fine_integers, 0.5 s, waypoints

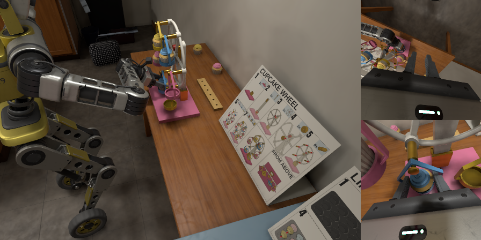R 533 -84 80, 80 -17 -57, -21 -98 0, 58. L 318 202 372, 18 -29 -94, 18 95 -26, 24. Base. Camera 117 -960 768, 36 62 -70, 86 -50 0
53300,-8422,8026,26817,-2799,14070,5762,31839,20237,37167,2272,28957,-4155,2393,0,0,0

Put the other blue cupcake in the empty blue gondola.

53252,-8339,7180,26815,-2795,14083,5376,31835,20237,37173,2275,28956,-4153,2393,6,-4,-2
